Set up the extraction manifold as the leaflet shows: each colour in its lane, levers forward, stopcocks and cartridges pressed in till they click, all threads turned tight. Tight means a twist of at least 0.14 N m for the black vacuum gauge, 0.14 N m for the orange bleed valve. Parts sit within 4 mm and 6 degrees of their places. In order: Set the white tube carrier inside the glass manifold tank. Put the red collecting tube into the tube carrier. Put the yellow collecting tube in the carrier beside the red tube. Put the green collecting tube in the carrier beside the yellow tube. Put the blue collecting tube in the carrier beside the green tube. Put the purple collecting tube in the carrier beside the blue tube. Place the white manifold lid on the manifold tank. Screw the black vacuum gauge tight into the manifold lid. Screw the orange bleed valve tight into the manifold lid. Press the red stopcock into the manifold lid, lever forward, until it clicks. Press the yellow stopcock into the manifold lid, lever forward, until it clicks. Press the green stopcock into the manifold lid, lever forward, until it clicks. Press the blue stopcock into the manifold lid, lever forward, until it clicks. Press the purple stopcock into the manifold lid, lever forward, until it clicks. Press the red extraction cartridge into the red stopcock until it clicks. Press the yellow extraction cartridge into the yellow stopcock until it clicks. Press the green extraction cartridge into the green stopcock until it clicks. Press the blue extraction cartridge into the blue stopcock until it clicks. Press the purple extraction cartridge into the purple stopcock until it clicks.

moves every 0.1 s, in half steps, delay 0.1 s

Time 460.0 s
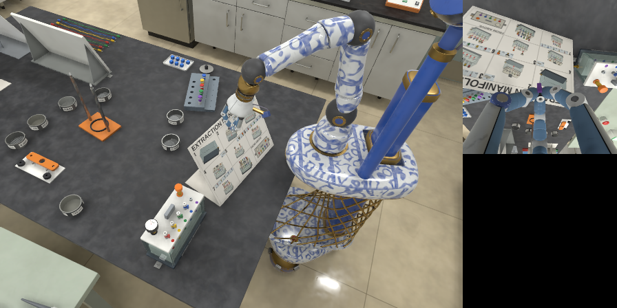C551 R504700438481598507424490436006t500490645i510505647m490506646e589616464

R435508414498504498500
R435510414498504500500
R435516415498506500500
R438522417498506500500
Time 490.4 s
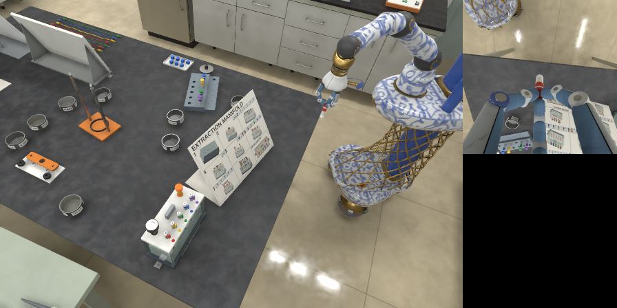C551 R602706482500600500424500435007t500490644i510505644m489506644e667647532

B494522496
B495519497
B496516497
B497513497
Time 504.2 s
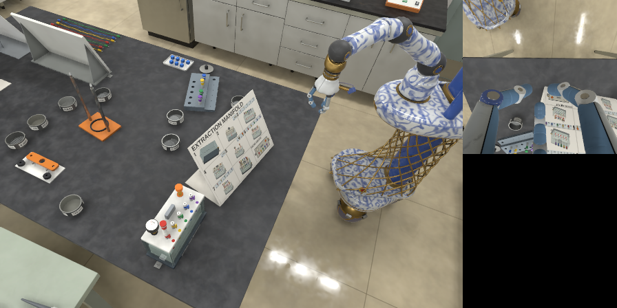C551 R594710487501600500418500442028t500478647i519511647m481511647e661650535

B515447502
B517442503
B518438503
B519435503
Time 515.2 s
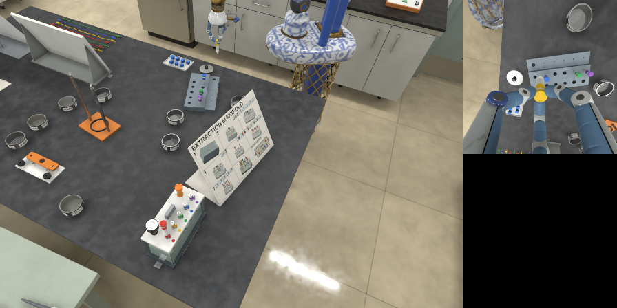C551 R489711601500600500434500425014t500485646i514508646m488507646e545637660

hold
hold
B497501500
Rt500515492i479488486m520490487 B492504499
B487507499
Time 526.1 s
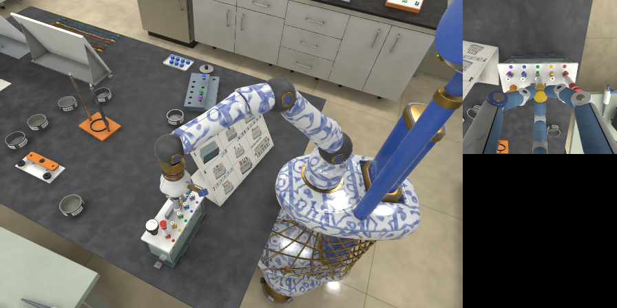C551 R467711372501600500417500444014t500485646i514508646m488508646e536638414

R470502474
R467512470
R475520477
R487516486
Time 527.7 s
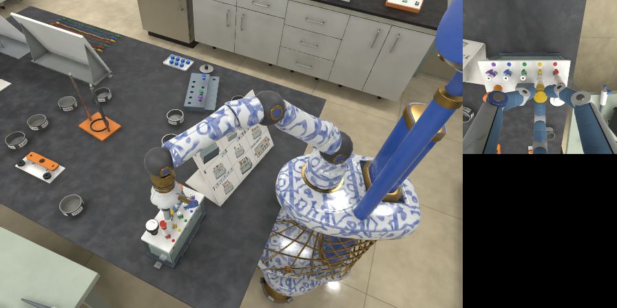C551 R460719366500600499418499443014t500485646i514508646m488507646e529646409

R498522502500500500500t501515492
Rt501515492i478488485
Rt501514492
Rt501514493
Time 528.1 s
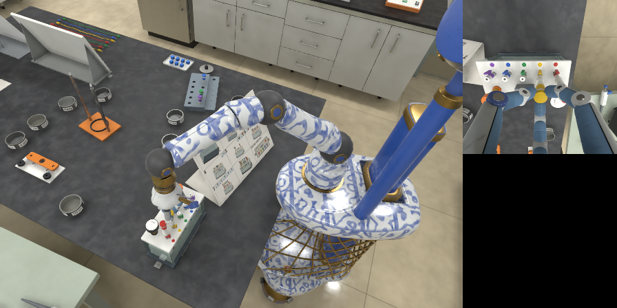C551 R460720366499600498418499443014t500485645i514508645m488508646e529646410

R500510500t501514493i478488486
R500504500t501514493
R500496500t501511495i483491491m515493493
R500494500t500504498i494497497m505497498
R500494500t500499500i500500499m500500499
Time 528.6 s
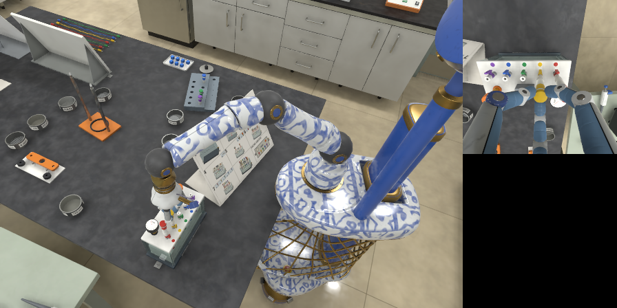C551 R460719366500600499418499443016t500485646i515509646m487508646e529646410

Ri501500500m499500500
R500492500t500499499i501501499m499501499
R500484500t500499499
R500474502t500498500i501501500m499501500
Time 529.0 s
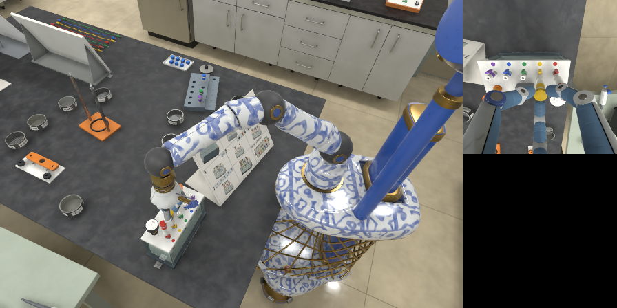C551 R460717366500600499418499443019t500483645i516510645m486509646e529645409

R497456507t500497500m497502500
R492438512502498500500t500497501i502501501m496502501
R489440517502496500500t500497501
R489454517502496498500
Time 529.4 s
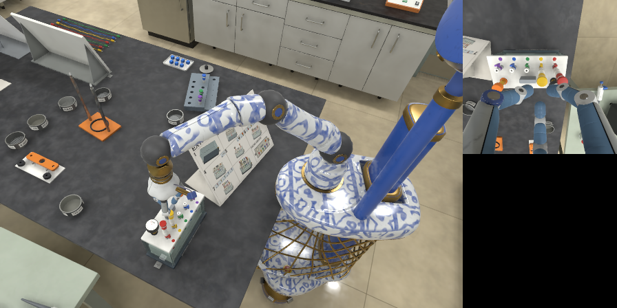C551 R458706368500600499418499442025t500479646i518511646m482511646e530645409

R492476512
R497492505502500500500m499500500
Ri501500500
R500500500
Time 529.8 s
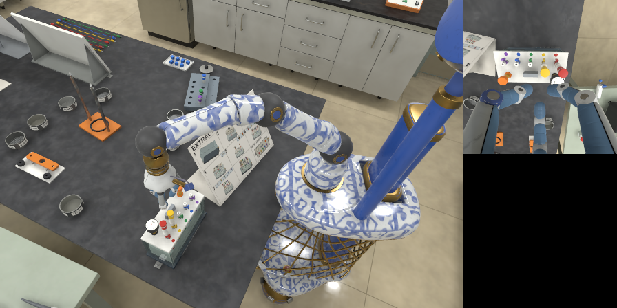C551 R457703370501600500419500441027t500479646i518511646m481511647e529646408

hold
hold
R500500500
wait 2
R500500500 B499498496
B494492486
B488483473
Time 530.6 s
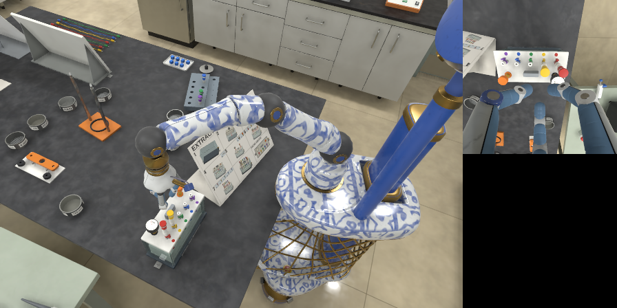C551 R457703372501600500418501442027t500479646i519511646m481511647e530646410

B482475459
B477468448
B473464441
B471462438
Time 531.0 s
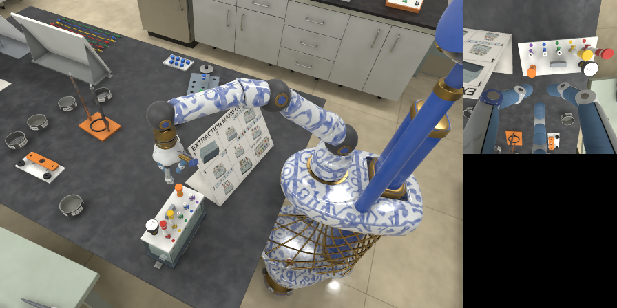C551 R461703403501600500412501453027t500479646i519511646m481511647e540646434

B471463439
B474466443
B478471451
B484477463
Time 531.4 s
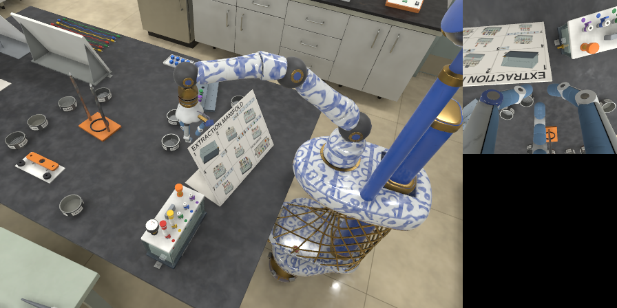C551 R475703443500600500405500470027t500478646i519511646m481511647e556646459

B490485478
B497494490
B505497491
B514495483
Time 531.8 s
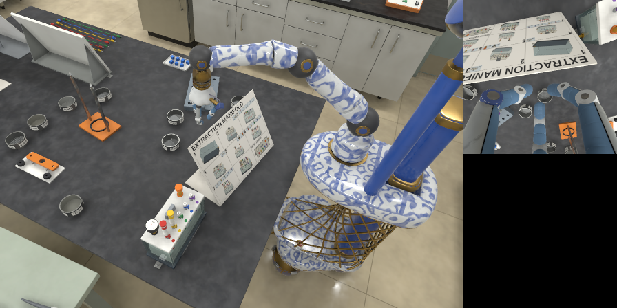C551 R480703456500600500403500475027t500478646i519511646m481511647e560646466

B522492473
B528490464
B533488457
B537486452
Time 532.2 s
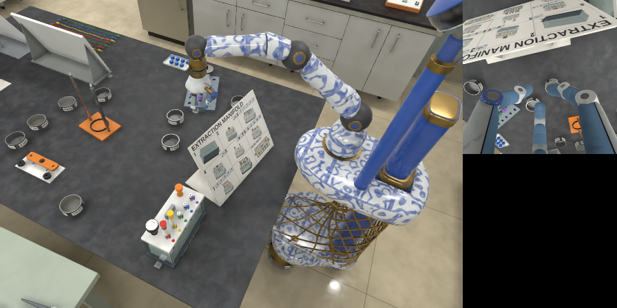C551 R474703478500600500401500484027t500478646i519511646m481511647e554646483

B538485450
B537485452
B534486456
B529489462
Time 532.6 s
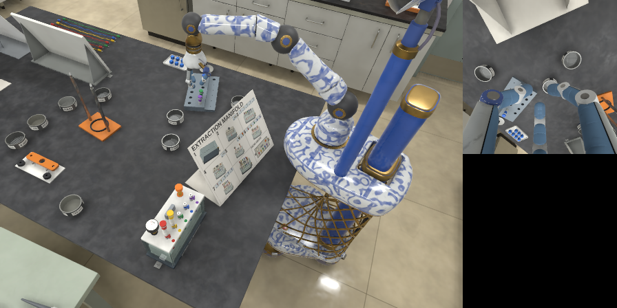C551 R469703515500600500400500499027t500478646i519511646m481511647e550646507

B522492470
B515494481
B507497492
hold
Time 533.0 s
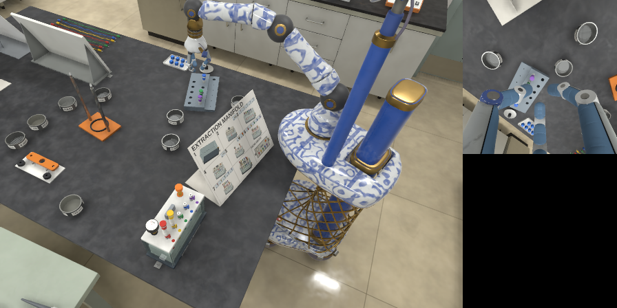C551 R469703535500600499400500506027t500478646i519511646m481511647e549646518

hold
hold
hold
hold
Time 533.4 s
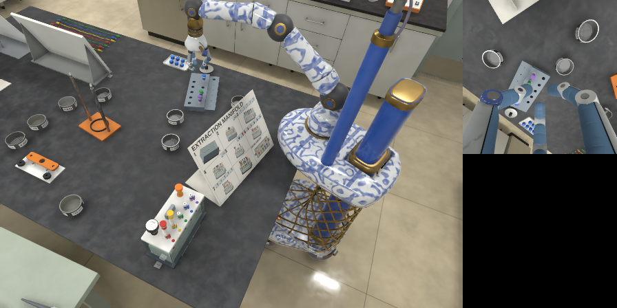C551 R469703535500600500400500506027t500478646i519511646m481511647e549646518

hold
R501518512
R500538529
R499562545
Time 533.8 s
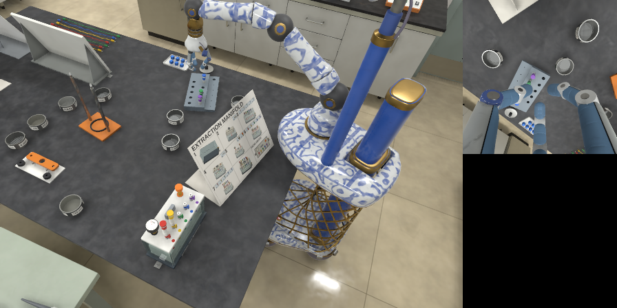C551 R469706536500600500400500506027t500478646i519511646m481511647e549647520

R499578553
R500586559
R499588562
R499588562
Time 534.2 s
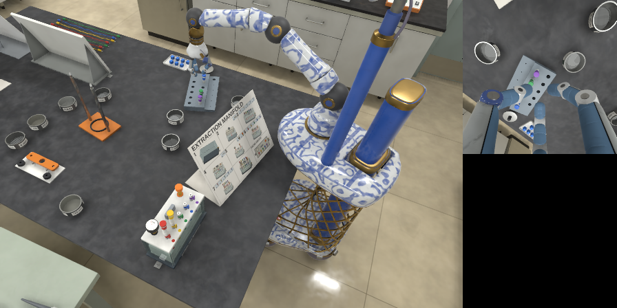C551 R469723548501600499400501506027t500478646i519511646m481511647e546655526

R499588562
R500588559
R499586555
R500572539
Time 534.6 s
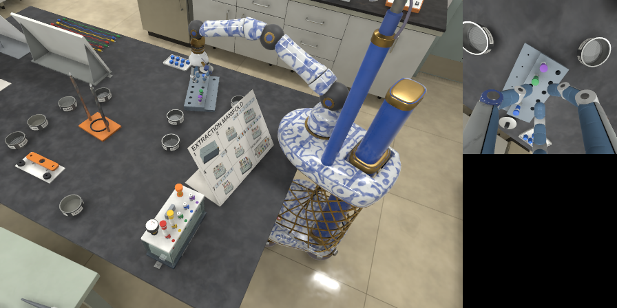C551 R469742561501600499400501506027t500478646i519511646m481511647e543668532

R498554521
R500528508
hold
R500500502500502500500
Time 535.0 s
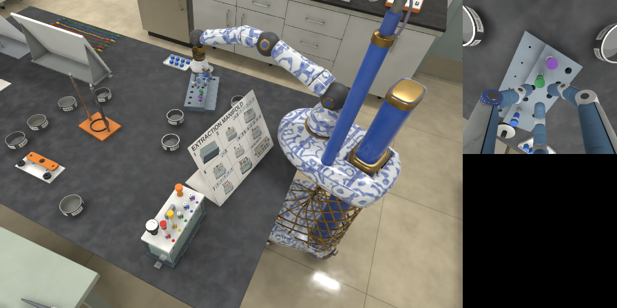C551 R469752565500600499400500506027t500478646i519511646m481511647e542673534

R500498500
hold
hold
hold
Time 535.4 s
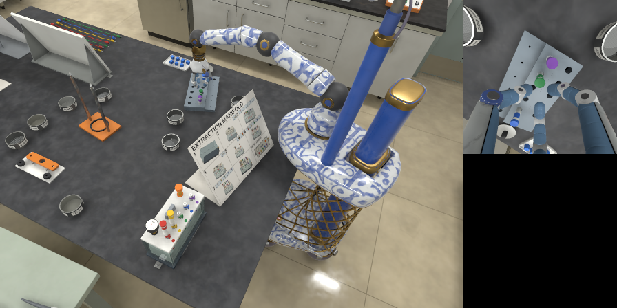C551 R469752565500600499400501507027t500478646i519511646m481511647e542673534

hold
R502498500
hold
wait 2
R500516500
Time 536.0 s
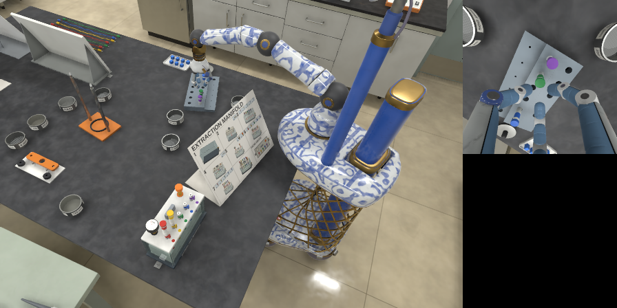C551 R469752565500600499400501507027t500478646i519511646m481511647e542672534

R502534498
R499540496
R500536498
R500528500
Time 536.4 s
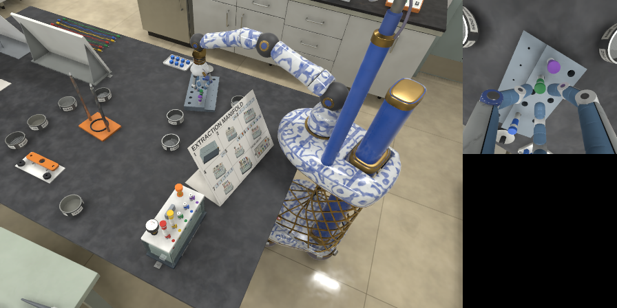C551 R469758564501600499400501507027t500478646i519511646m481511647e542676534

R500518500
R500510500
hold
hold
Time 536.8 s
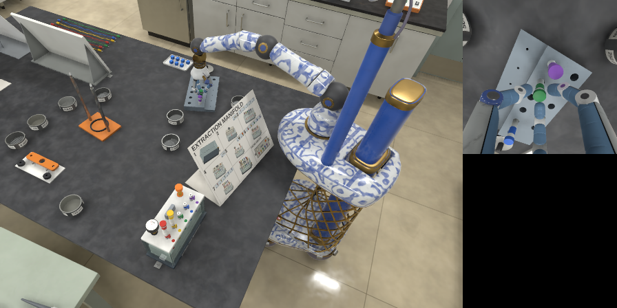C551 R469762564501600499400501507027t500478646i519511646m481511647e541677534

Rt500502500i499499500m503499500
Rt500505500i497498500m504498500
Rm504498500
Rt500505500i496498500m504497500
Rt500505500i496498500m504497500
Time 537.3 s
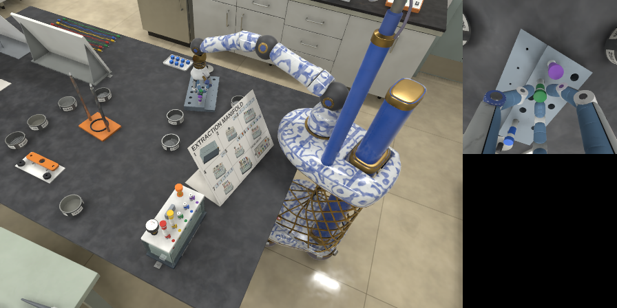C551 R469762564501600499400501507020t500483646i516509646m485509647e541677534

Rt500501500i500501500m501499500
Rt500506497i492496496m509495495
Rt500512493i484491490m517491489
Rt500516491i479487487m522488486
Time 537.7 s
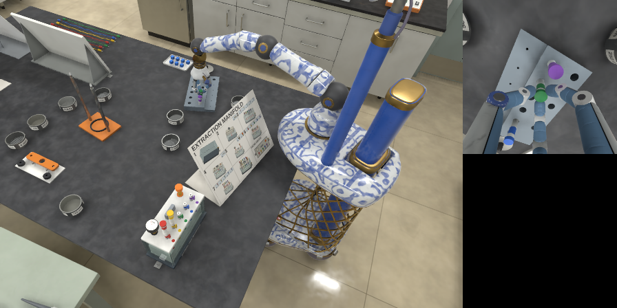C551 R469762564501600499400501507016t500485646i515509646m486508647e541677534

Rm520489487
hold
hold
R500486500
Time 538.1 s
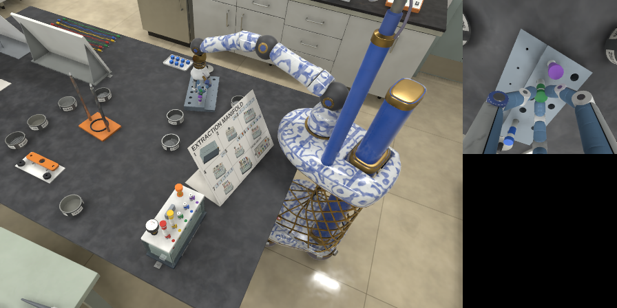C551 R469762564501600499400501507014t500486646i515508646m487507646e541677534

R500472500
R500456500
R500444502
R500422500
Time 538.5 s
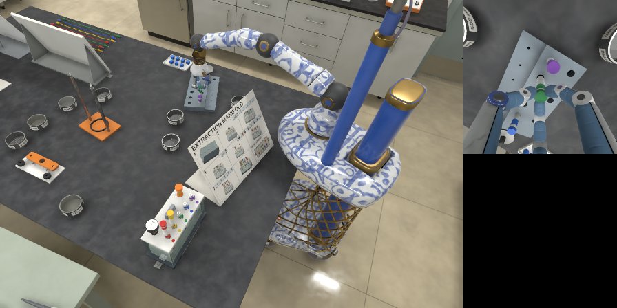C551 R469753565500600499400500507014t500486646i515508646m487507646e542673534

R502406498
R502398491
R503402485
R505424476500502500500
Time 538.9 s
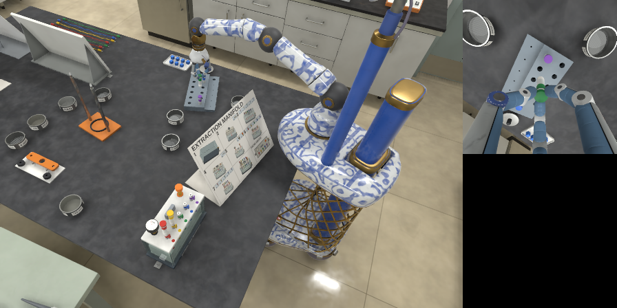C551 R469732563500600499400500507014t500486646i515508646m487507646e544665531

R507450474e513466493
R505476485e508484498
R501492496e502498500
Re498502500
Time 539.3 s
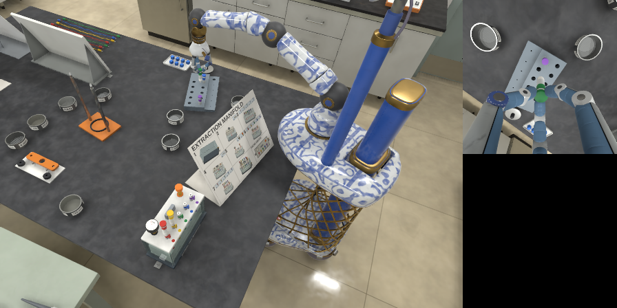C551 R470726560500600500400500508014t500486646i515508646m487507646e546660530

hold
hold
B498503505
Rm520490487 B495509513
B490515522
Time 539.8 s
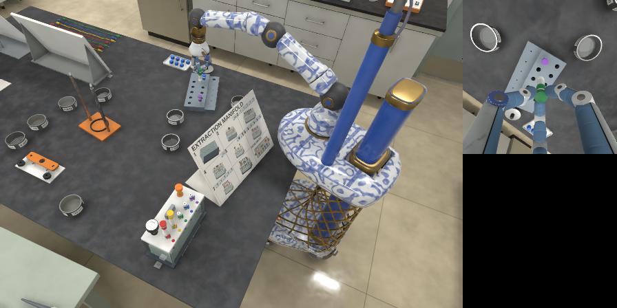C551 R469726557500600499400500507014t500486646i515508646m487507646e544660527

R499500496 B486521531
R502500498502502500500 B482526539
B479530546
B477533550
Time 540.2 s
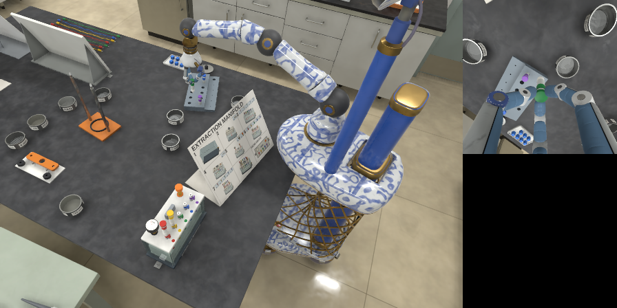C551 R459726530500600500400500498014t500486646i515508646m487507646e537660505

B476534553
B475535554
B476535554
B477534551
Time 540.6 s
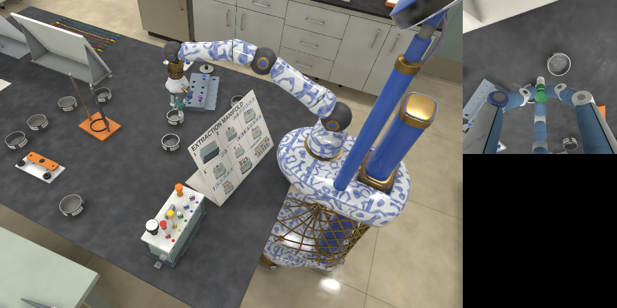C551 R451726486500600500402500482014t500486646i515508646m487507646e531660474

B479531546
B481527540
B485522534
Ri480488487m520491488 B489516525
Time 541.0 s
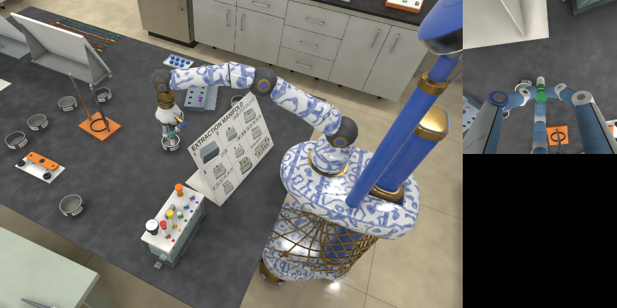C551 R449726449500600500405500469014t500486646i515508646m487507646e530660449

B493510515
hold
hold
hold
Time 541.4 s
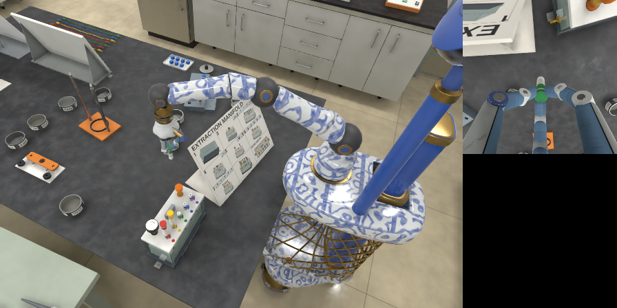C551 R449726438500600500406500466014t500486646i515508646m488508646e530660443

hold
R502496498
R503478495500498500500
R508454490500496500500
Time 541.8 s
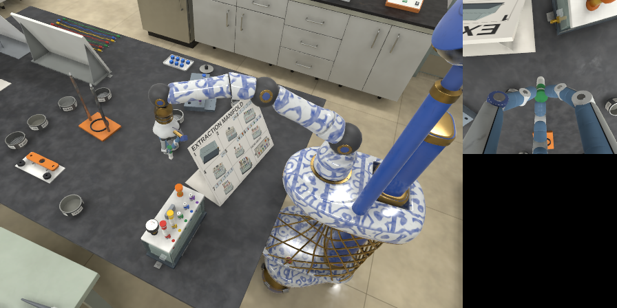C551 R449725438500600500406500465014t500486646i515508646m488508646e531659443

R514428479500494500500
R521414465500492500500
R529420443500490500500
R537440425500488500500
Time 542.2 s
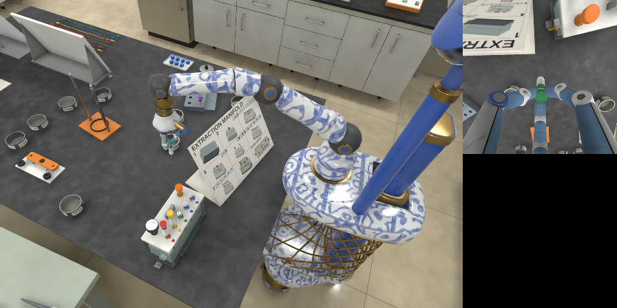C551 R452710432500600500408500461014t500486646i515508646m488508646e535652439

R541466412500490498500
R541488404500490498500
R534502399500490500500
R527510396500490500500
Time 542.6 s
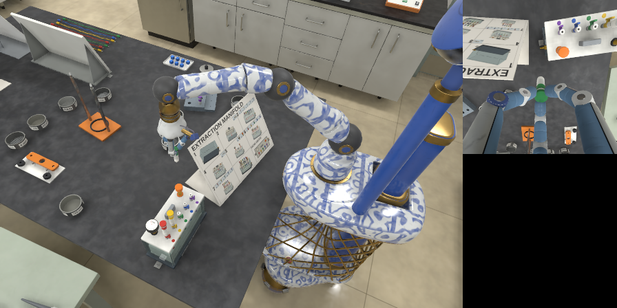C551 R461704413500600500411500453014t500486646i515508646m488508646e540643433

R519516394500492498500
R508520394498492498500
R503524395498490500500t501514492i479489487m518489489
R501526400500490500500
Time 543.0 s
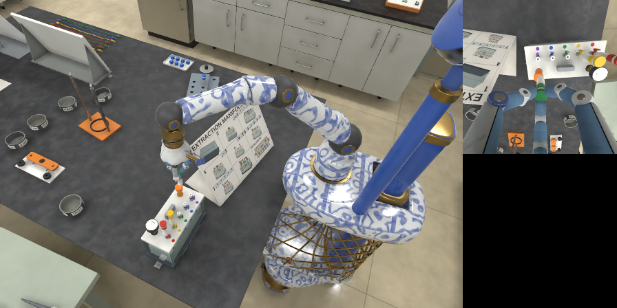C551 R464707390500600500415500448014t500486646i515508646m488508646e538647422

R500530424500494500500
R498532453
R500520480498498500500
hold
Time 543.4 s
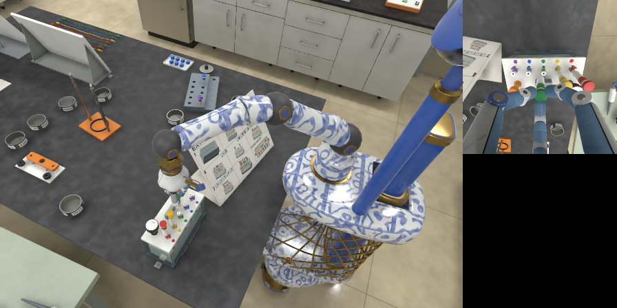C551 R464714376501600501417501444014t500486645i515508646m488508646e536652414

hold
hold
R500506500498500502500
R498512498496500503500
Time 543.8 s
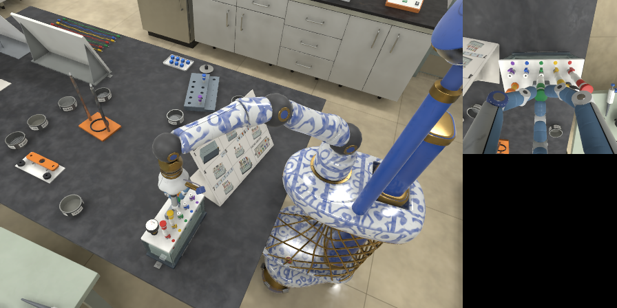C551 R464714375500600500417501444014t500486645i515508646m488508646e536652415

R498514500496498503500
R498516500
R500516500
R500516500
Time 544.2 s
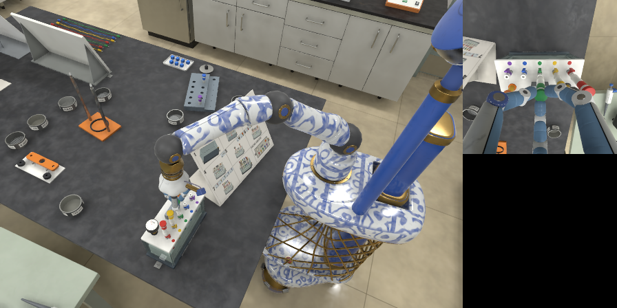C551 R464717375499600499418498443014t500486645i515508646m488508646e536651416

R500520500
R500524500
R498522500
hold
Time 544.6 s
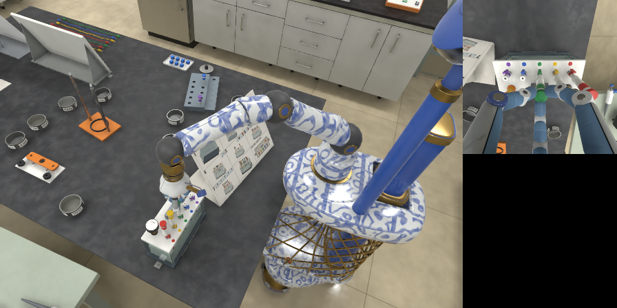C551 R464719375498600498418498443014t500486645i515508645m488508645e536651417

hold
hold
R500506500
R500498500t501511495i484492491m514492492
R500496498t500504499i494497498m505497498
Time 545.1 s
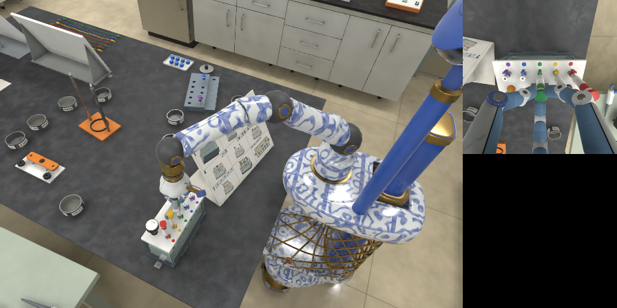C551 R464719375499600498418498443014t500486645i515508645m488508646e536651416

Rt500499500i501500500m500501500
R500496500i501501500m499501500
R500494500t500499499i501501499m499501499
R500486500t500499499
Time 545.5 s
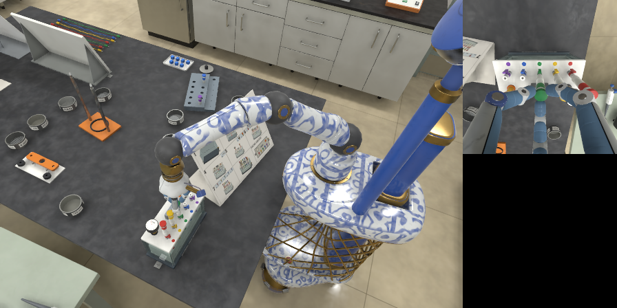C551 R464718375499600499418498443019t500484646i517509646m486509646e536651416

R502474502i501500499m499500499
R502464502502498500500t500497500i501501500m497501500
R500462500504494497500t500496501i501501501m496502501
R500474500t500496501i501501501
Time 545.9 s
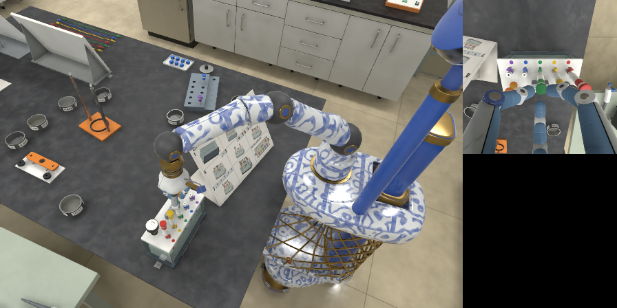C551 R464711375500600500419499442023t500481645i518510645m483510645e536652414

Rt500497501i501501501
hold
R500500500
hold
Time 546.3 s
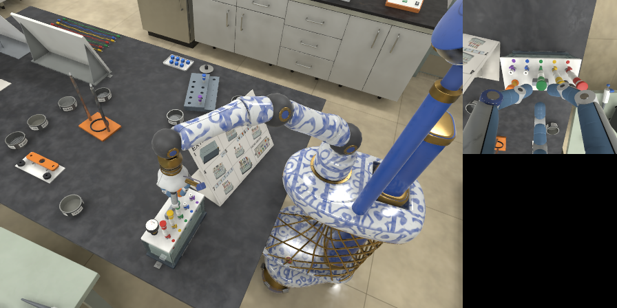C551 R464710375500600500419500441027t500478646i518511646m482511646e536652414

hold
Rm499500500 B499498500
B497495500
B495491500
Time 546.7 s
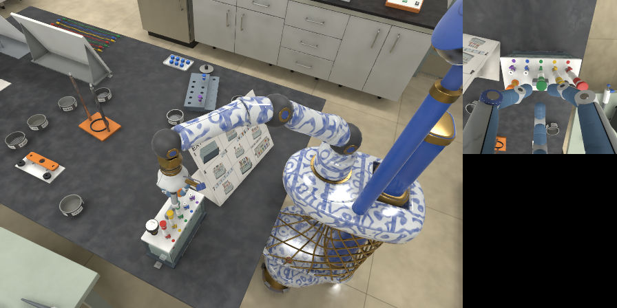C551 R465711376500600500419500441027t500478646i518511646m481511646e537652415

B493487500
B490483501
B488479500
B486475500
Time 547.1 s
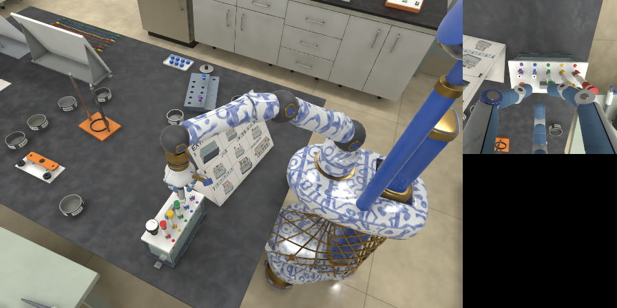C551 R471710381500600500419500441027t500478646i518511646m481511646e543652420

B485472500
B483469500
B481466500
B479463500
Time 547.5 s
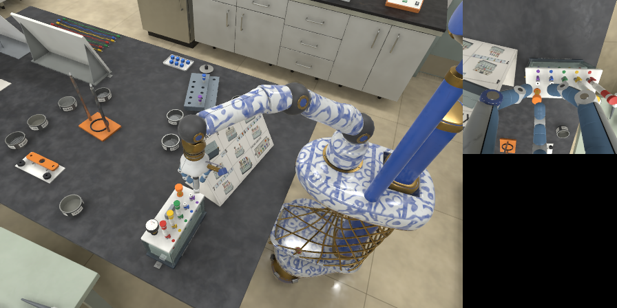C551 R482711391500600500419500441027t500478646i518511646m481511646e554652430

B478460500
B477457501
B475455501
B474453500
